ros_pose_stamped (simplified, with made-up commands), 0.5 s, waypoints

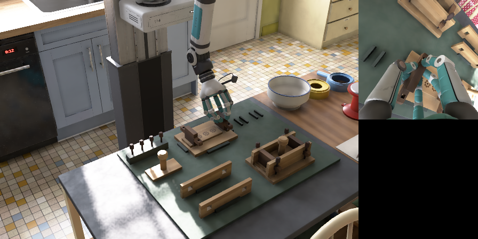R 511 7 88, 63 -1 -78, -25 -95 -19, 21, tips 0 -15 147, 24 -8 146, 9 14 147, -13 20 147, -24 -9 146. Base. Camera 1451 -829 956, -68 46 -57, 57 82 -2
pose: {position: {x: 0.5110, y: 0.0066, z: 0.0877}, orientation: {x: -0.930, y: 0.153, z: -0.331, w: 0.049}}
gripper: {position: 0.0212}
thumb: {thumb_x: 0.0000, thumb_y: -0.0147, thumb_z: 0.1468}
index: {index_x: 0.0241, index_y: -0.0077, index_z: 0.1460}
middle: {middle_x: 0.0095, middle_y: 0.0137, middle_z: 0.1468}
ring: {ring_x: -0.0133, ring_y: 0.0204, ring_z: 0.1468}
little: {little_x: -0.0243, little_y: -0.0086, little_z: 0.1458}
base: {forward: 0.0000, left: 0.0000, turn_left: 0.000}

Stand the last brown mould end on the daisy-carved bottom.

pose: {position: {x: 0.5098, y: 0.0050, z: 0.0777}, orientation: {x: -0.932, y: 0.142, z: -0.329, w: 0.049}}
gripper: {position: 0.0065}
thumb: {thumb_x: 0.0000, thumb_y: -0.0104, thumb_z: 0.1447}
index: {index_x: 0.0207, index_y: -0.0075, index_z: 0.1452}
middle: {middle_x: 0.0083, middle_y: 0.0081, middle_z: 0.1437}
ring: {ring_x: -0.0122, ring_y: 0.0163, ring_z: 0.1451}
little: {little_x: -0.0238, little_y: -0.0064, little_z: 0.1454}
